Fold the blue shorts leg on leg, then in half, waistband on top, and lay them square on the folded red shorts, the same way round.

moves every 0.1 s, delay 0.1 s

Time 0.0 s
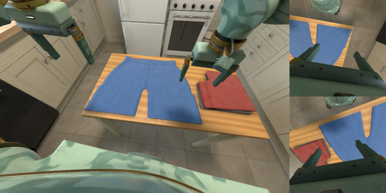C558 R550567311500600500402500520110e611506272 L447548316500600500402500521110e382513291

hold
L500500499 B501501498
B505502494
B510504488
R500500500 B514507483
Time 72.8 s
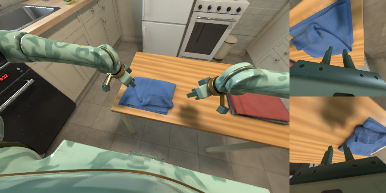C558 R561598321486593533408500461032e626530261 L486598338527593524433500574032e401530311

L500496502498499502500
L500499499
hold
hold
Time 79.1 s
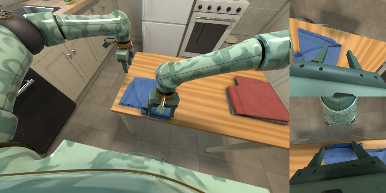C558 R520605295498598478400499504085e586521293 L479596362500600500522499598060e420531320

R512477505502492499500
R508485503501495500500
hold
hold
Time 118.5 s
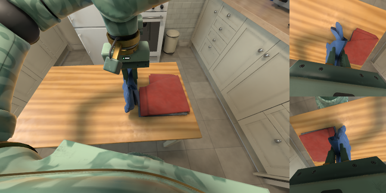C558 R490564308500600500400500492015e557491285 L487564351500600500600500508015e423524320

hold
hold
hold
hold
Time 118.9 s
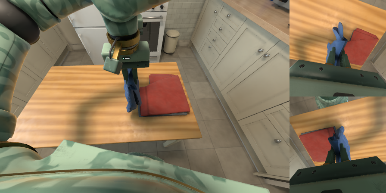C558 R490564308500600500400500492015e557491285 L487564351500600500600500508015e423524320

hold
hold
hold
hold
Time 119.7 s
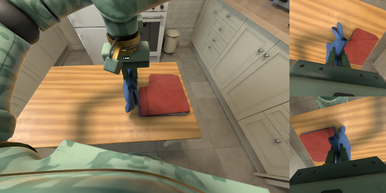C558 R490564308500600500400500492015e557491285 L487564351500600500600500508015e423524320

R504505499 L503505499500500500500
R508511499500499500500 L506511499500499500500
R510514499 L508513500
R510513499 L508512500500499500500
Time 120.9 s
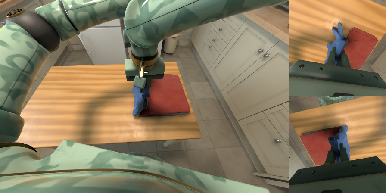C558 R503576308500600500401500490015e569496288 L498576352500600500599500511015e433531322

R515507500 L515507500
R514508500 L514508501
R514508500 L514508500
R514508500 L513508500
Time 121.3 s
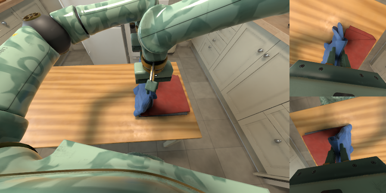C558 R509580308500600500401500490015e574498288 L504580352500600500599500511015e439533323

R513508500 L513508500
R513509499 L513509500
R513510500 L513510501
R513510500 L513510500
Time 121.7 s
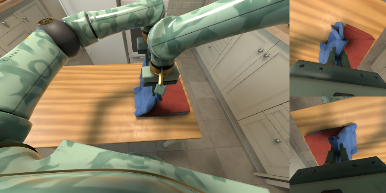C558 R515584308500600500401500490015e579500288 L510584352500600500599500511015e445536323

R512510500 L512510500
R512510500 L511510500
R511511499 L511510500
R511511500 L511511500
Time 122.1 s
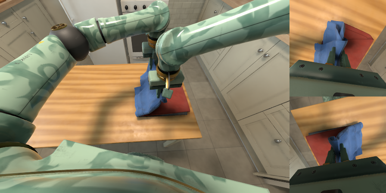C558 R520589309500600500401500490015e583503288 L515589353500600500599500511015e450539322

R511511500 L511511500
R512511500 L511511500
R512511499 L512511500
R512511499 L511511500
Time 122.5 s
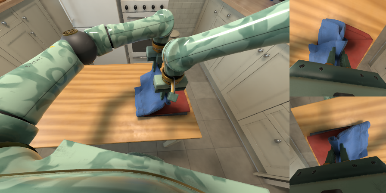C558 R525594309500600500401500490015e586506288 L520594353500600500599500511015e456542321

R511511500 L511511500
R511511500 L511511500
R512511500 L511511500
R512511500 L511511500
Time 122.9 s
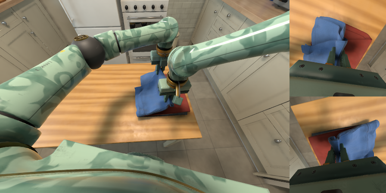C558 R530599309500600500401500490015e590509288 L525599353500600500599500511015e461545319

R511511499 L511511500
R510510499 L511510500
R507506499 L507506499
hold
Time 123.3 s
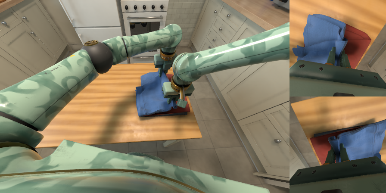C558 R535604309500600500401500490015e593512287 L530604353500600500599500511015e467547318

hold
hold
L500499500
hold
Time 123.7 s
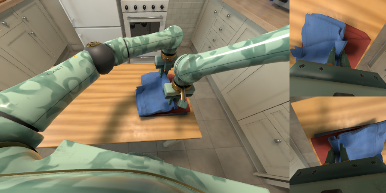C558 R535604309500600500401500490015e593512287 L530604353500600501599500511015e466547318

hold
hold
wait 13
R505502501501500496500 L505502501500500497500
R511505502501500493500 L510505502500500494500
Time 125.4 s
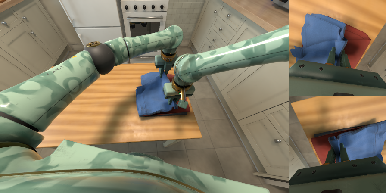C558 R535604310500600500401500490015e593512288 L530604354501600500599499511015e467547317

R512506502501500492500 L512506502501501492500
R512505502501500492500 L512505503501501492500
R511504502501500492500 L510505502501500492500
R510504502501500492500 L509504501501500492500
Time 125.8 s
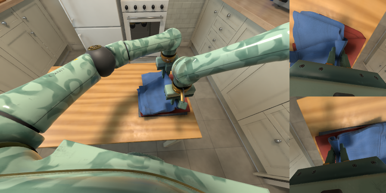C558 R540607311512599501401512489015e589511289 L535607355511599501599489510015e466550317

R508504501501500492500 L509504501501500492500
R508504501501500492500 L508504501501500492500
R508503501501500491500 L508504501501500492500
R507502500501500491500 L507503501501500492500
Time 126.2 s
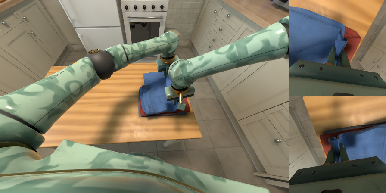C558 R544609312523597503403523489015e584510291 L539609355522597502597477510015e464554317

R507502500501500492500 L506503500501501492500
R506502500501500493500e491501503 L505502500501500492500
R504501500501500495500e493504503 L503501500501500495500
L502500500
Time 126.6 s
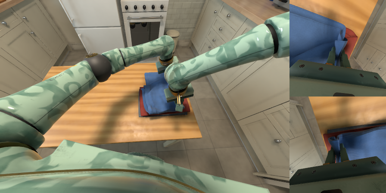C558 R546610312533594504406534490014e580511292 L541610356533594503594467510015e461557317

L501500500500500499500
hold
hold
hold
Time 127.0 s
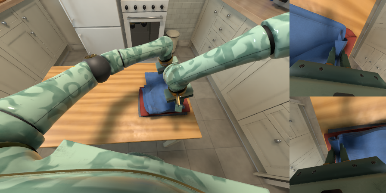C558 R546610312534594504407534490014e580511292 L542610356534594503594466510015e460557317

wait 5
R505498499500500500540 L506497500501500499540
R510496498499500500500e513503497 L511495500
R509497498 L509496499
R503498499 L503497499
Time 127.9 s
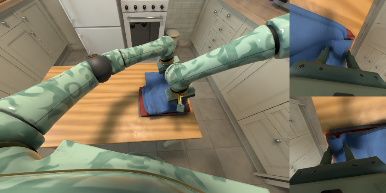C558 R549609312534594503407534490055e583511291 L544609356534594504593465510055e463556317

R500494500 L500494500
R501490500500500501500e510498496 L501490500500499501500
R502486500500500502500e514496494 L502486499500500502500
R502485500500500503500 L501485499500500503500
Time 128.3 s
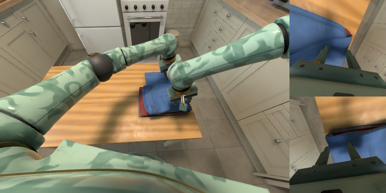C558 R550606312533594503406533489054e587510290 L545606356533594504594466511055e464554317

R499485500500500503500 L500484500499500503500
R498485499499501503500 L498485500499500503500
R497486499499501503500 L497485499500500503500
R496486500500500504500 L496486499500500504500
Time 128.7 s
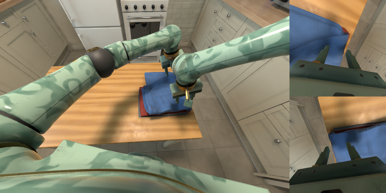C558 R549599312528596503405529490054e590506287 L545599356529596503595471510055e466549317

R495486499500500504500 L495486499499500504500
R495486499500500503500 L495486499499500504500
R494487499499500503500 L494486499500500503500
R493488500499500503500 L493487500500500503500
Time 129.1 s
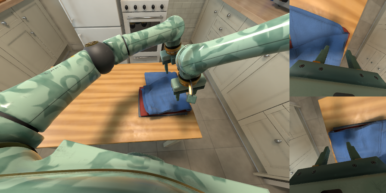C558 R547594311523597503403524490054e592504285 L542593355524597502597476511055e466545318

R495492500500500502500 L495492500
Le501494500
R500499499
L500499499
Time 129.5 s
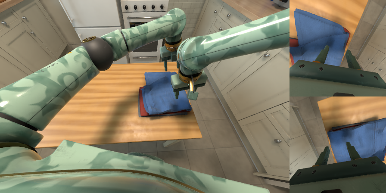C558 R546591312521598502403521490054e592503284 L541591356522598502597478511055e466543318

R501498499500500501540 L498498498500500501540
R506490496500501503540 L487486494499497504540
R511481492499502506539 L476473489499494506540
R514477489499502508500 L469467486499492507517
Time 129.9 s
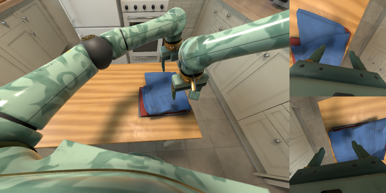C558 R547589311518598502402518490107e598501280 L537588354518598502597482514095e462540320

R515478489500502508500 L467468485498492508500
R515481491499502508500 L466472486497492509500
R515482491499502508500 L465475485498492508500
R516484491499502506500 L464480485498493507500
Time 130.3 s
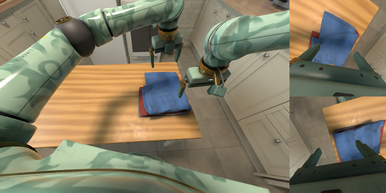C558 R554580307506600500400506493110e611500269 L523575348507600502597493525110e451530322

R516486491499502504500 L464485485498494506500
R517487492500503502500 L464489485498494504500
R518488493500503501500 L463491485499495501500
R518488492500503500500 L462491484499495500500
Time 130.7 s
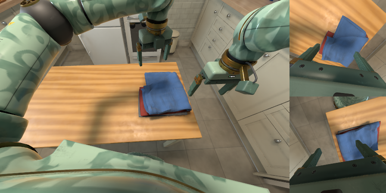C558 R561574303500600500400500497110e618500260 L508570342500600500594500534110e437524322

R518489492500504500500 L462491484499495500500
R519489492 L462492484499495501500
R519490492499503499500 L461493484500495501500
R519490493499503499500 L460494485500495500500
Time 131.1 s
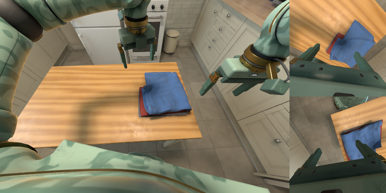C558 R569569300499600500400499501110e623501251 L492567336500600500591500541110e420521319

R519491493500503500500 L459495484499496500500
R519492493500503500500 L458495484499496500500
R519493493500504499500e510508484 L458495484499495501500
R519494493500504499500e511513485 L456496484499495501500
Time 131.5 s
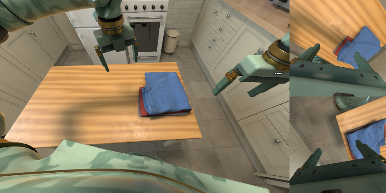C558 R578566297499600500400499506110e628503244 L475565330500600500588499547110e403520311

R519496493500503500500e510513485 L456497484500495501500
R520497493500503500500e508511485 L455497483500495500500
R519498494500503499500e508511486 L457498484500495500500
R512499496 L472499490
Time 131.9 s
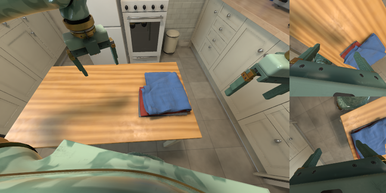C558 R586564294499600500401499511110e632508237 L456564323500600501585499553110e386522299

R504499499
R501500500499500500500 L499500499499500501500
R500500500
hold
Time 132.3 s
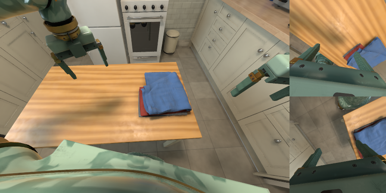C558 R588564294500600500401500512110e632509236 L451564321500600500584500554110e384522297

hold
hold
hold
hold
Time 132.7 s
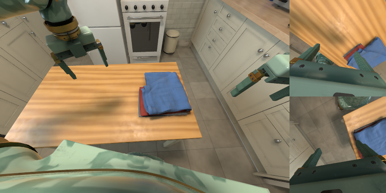C558 R588564294500600500401500512110e632509236 L451564321500600500584500554110e385522297

hold
hold
hold
hold
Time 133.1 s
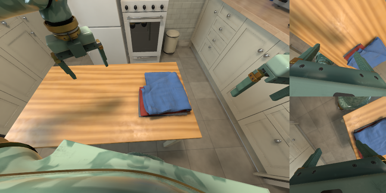C558 R588564294500600500401500512110e632509236 L451564321500600500584500554110e385522297

hold
hold
hold
hold
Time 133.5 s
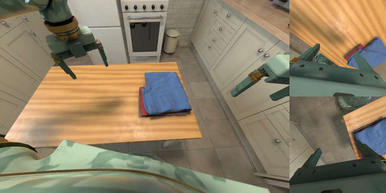C558 R588564294500600500401500512110e632509236 L451564321500600500584500554110e385522297

done
